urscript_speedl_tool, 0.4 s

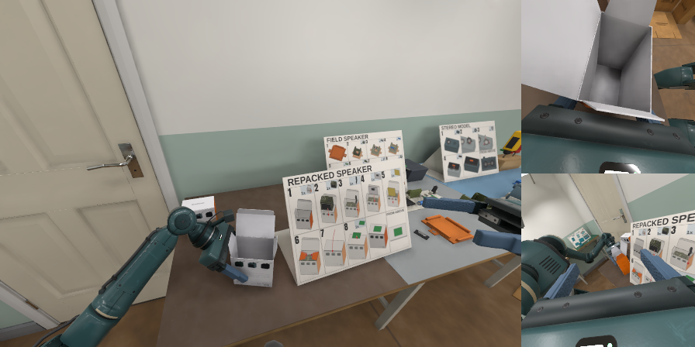R 321 210 210, -96 7 27, 28 27 92, 110. L -43 457 290, 71 70 -6, -8 0 -100, 80. Base. Camera 514, 0 51 86, 100 0 0

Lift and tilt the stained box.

speedl(in_tool([0.000, 0.000, 0.000, 0.00, 0.00, 0.00]), a=5) # right
rq_move(0) # right
speedl(in_tool([-0.001, 0.000, -0.053, 0.00, 0.00, 0.00]), a=5) # left
rq_move(69) # left
set_base([0.000, 0.000, 0.000])
